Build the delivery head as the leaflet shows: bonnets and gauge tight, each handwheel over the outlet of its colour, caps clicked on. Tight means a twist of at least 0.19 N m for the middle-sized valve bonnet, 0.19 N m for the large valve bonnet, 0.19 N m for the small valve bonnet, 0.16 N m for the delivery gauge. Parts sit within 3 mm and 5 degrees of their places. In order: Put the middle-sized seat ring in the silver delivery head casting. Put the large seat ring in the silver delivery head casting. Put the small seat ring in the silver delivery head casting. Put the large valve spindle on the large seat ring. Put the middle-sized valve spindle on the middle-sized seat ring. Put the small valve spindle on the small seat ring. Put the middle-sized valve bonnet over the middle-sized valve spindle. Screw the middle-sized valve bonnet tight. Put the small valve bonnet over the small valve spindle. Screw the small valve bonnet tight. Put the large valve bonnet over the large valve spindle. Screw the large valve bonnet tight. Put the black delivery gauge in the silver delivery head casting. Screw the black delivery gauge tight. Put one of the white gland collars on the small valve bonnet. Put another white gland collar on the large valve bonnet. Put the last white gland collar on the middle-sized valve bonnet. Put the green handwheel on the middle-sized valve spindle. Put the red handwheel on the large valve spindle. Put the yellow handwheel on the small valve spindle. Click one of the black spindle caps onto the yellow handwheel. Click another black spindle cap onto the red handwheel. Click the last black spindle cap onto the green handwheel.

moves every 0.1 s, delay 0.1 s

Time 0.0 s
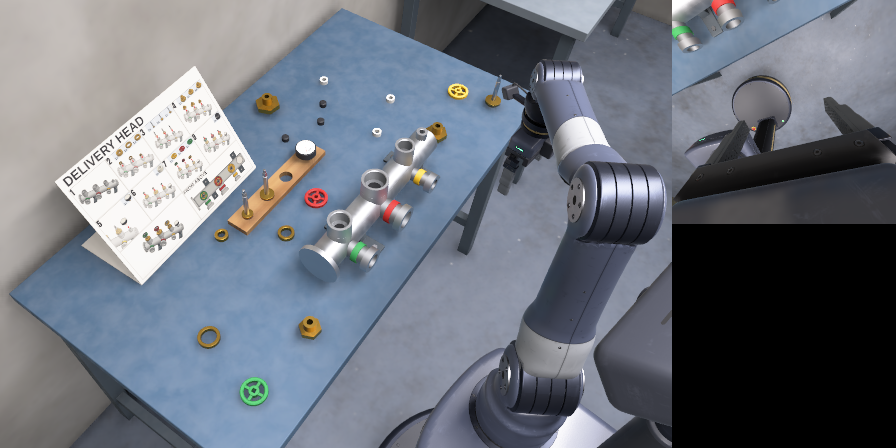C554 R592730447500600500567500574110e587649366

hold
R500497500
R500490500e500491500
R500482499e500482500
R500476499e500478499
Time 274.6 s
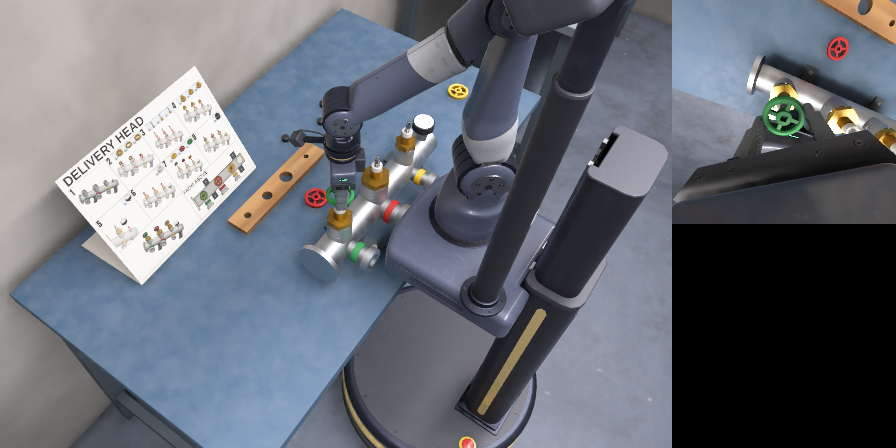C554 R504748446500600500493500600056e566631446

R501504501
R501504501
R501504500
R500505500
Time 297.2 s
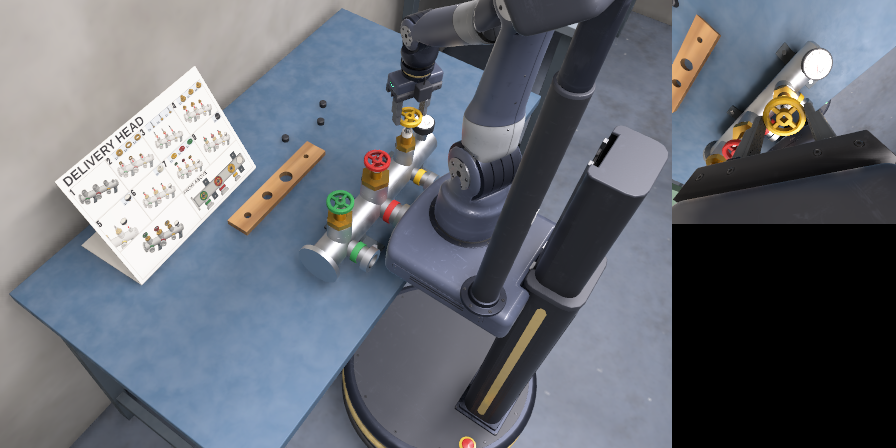C554 R543748502500600500590500544057e573631448

R500505500
R500505500
R500504500
R500504500
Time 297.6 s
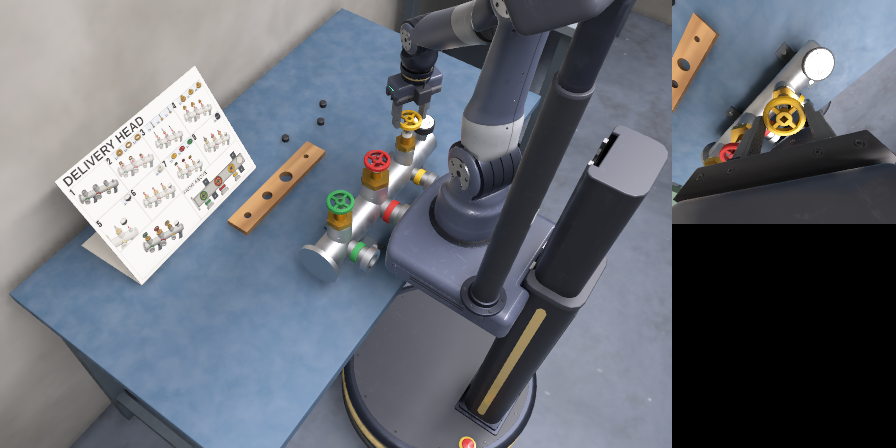C554 R544750502500600500590500544057e572631450

R500505500
R501505500
R501504500
R500504500
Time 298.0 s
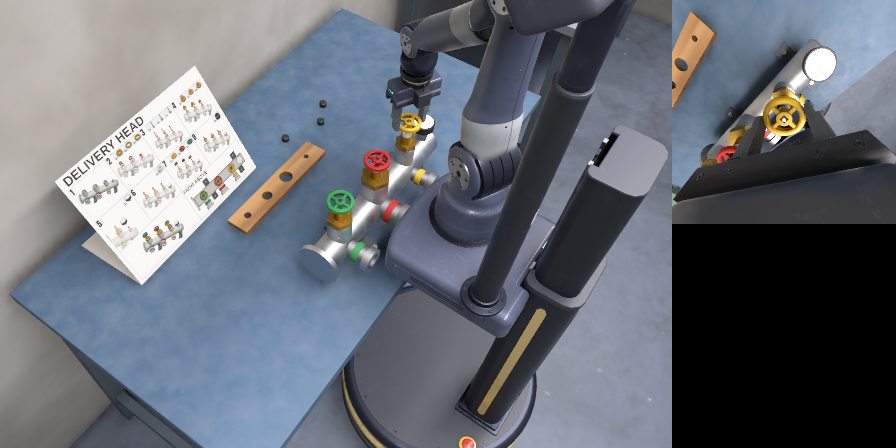C554 R544752502500600500590500544057e571631452

R500505500
R500505500
R500505500
R500505500
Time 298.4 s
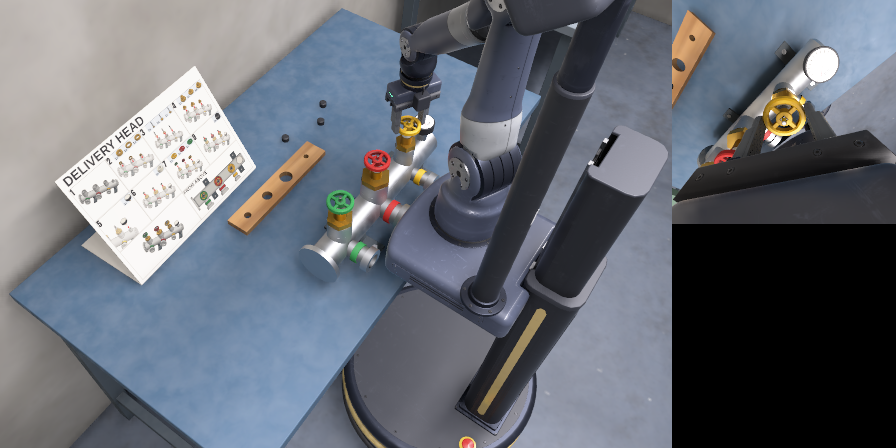C554 R543754502500600500590500543057e570632454

R500500500
hold
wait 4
R501500501500500500515
R501500501500500500513
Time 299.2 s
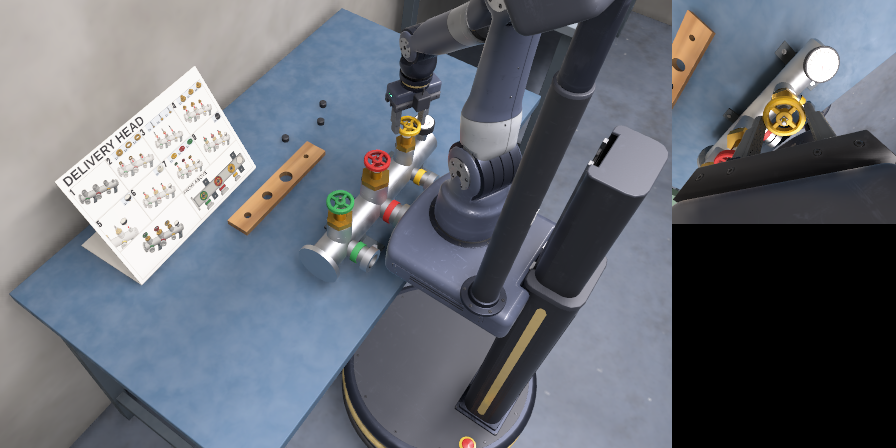C554 R543754502500600500590500543057e570632454

hold
R500500500
R500497500
R500484500
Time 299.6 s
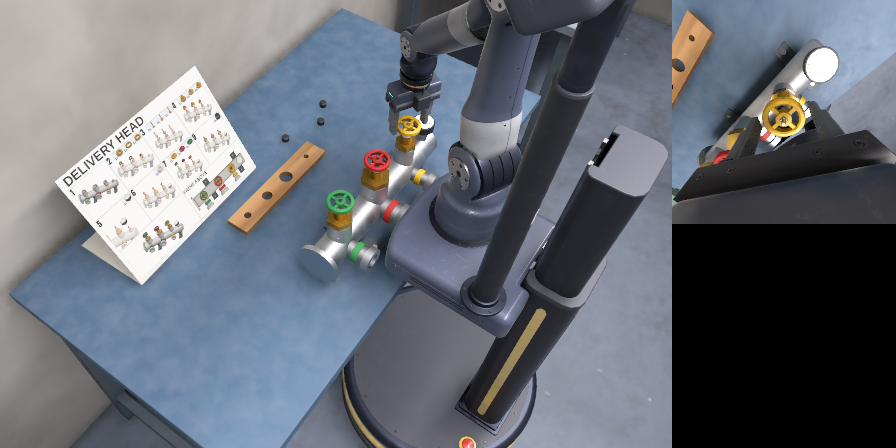C554 R544754502500600500590500543070e570632454

R497475504500499500470
R487483519
R477496534500499500500
R472510541500499500500
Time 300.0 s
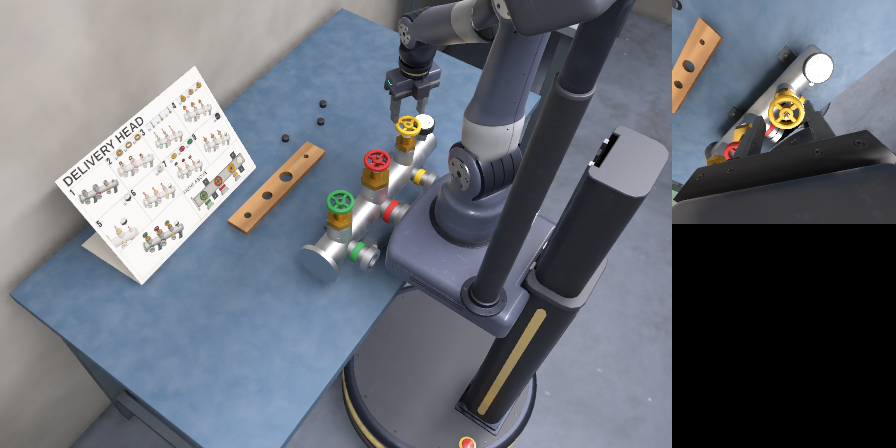C554 R540747508500600500590500544047e569632455

R471518541500498500500
R471523542500498500500
R472524541501498500500
R472525540501498500500
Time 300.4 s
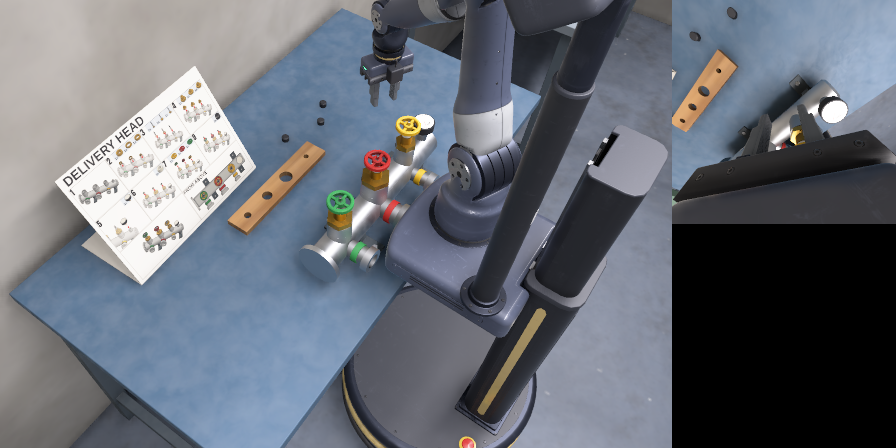C554 R529753523500600499589500546040e559636471

R472525540501498500500
R473525540501498501500
R473525540501498501500
R472525540501498500500
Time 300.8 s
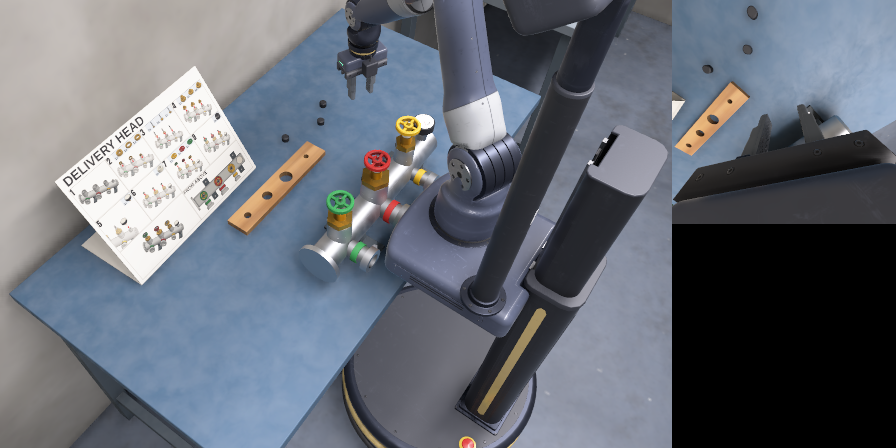C554 R516764541500600500587500549040e547646489

R472526540501498500500
R473527539500498501500
R474527538500498501500
R477527534501498500500
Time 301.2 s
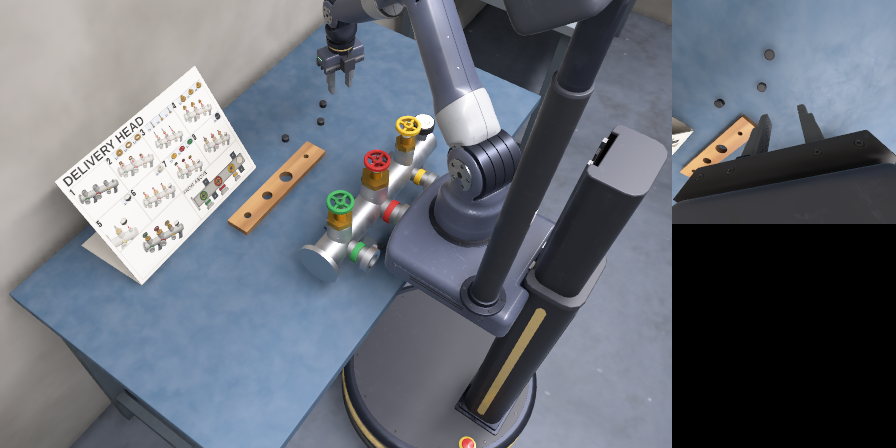C554 R504776558500600500586500552040e537662504

R480527529
R485526522
R491524514
R497518506501499501500
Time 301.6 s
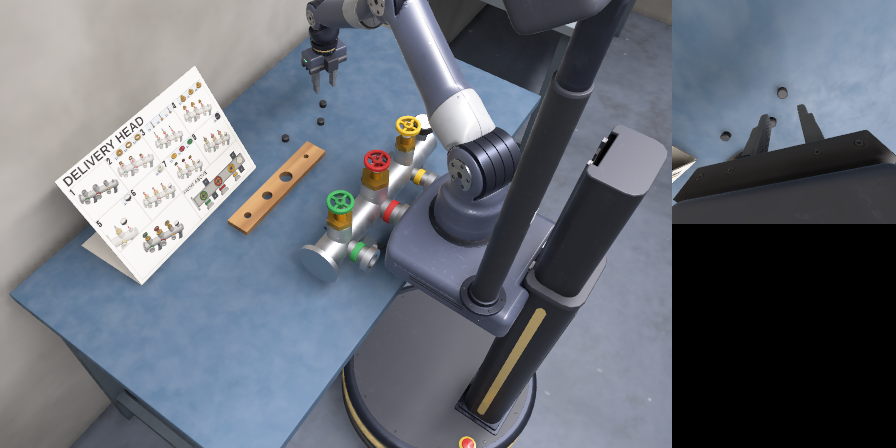C554 R495788570501600500585499553040e531678514

R500513502
R501506500
R500502500
hold
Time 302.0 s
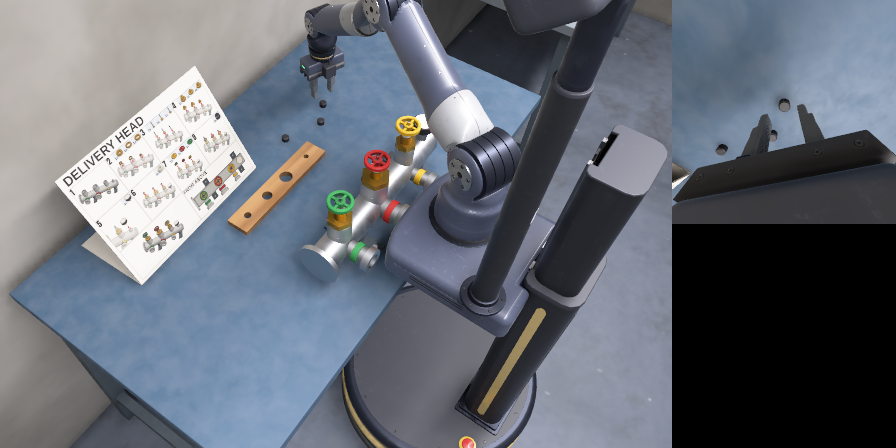C554 R494794572500600500584500554040e529683516

hold
R501499499
hold
hold
R501499499
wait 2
R501500499
R502507499
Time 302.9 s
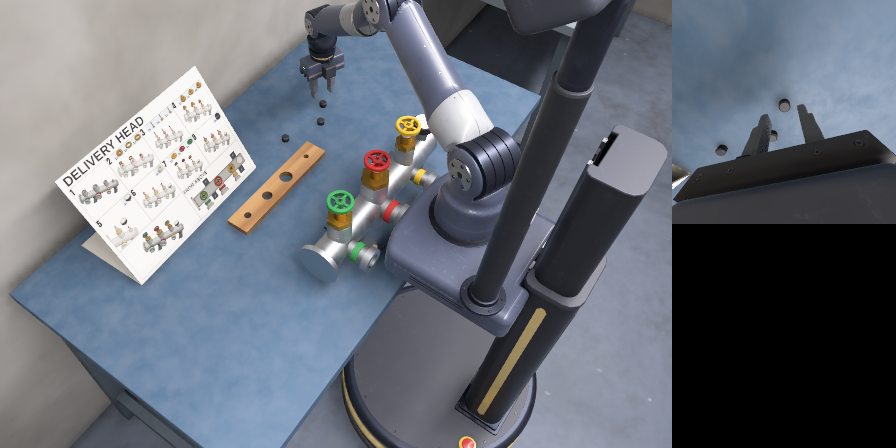C554 R494794572500600500584500554040e529683516

R502515499
R502518500
R501516500
R501513499
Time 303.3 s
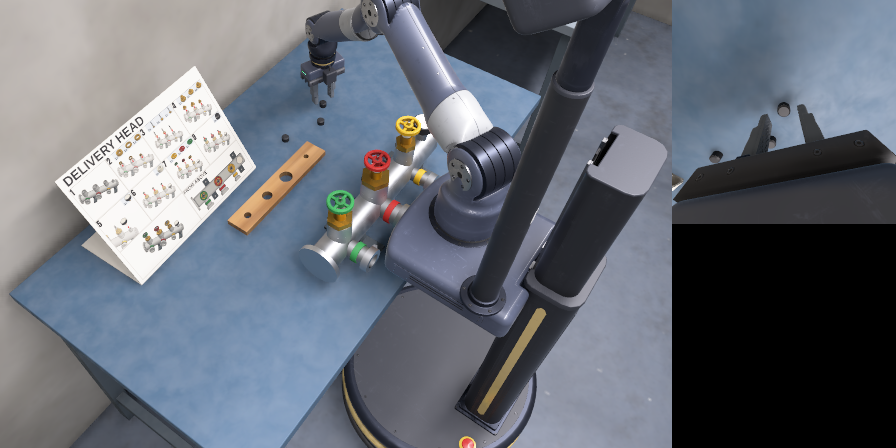C554 R494800572500600500584500554040e529686517

R500508499
R500504499
hold
R501499500
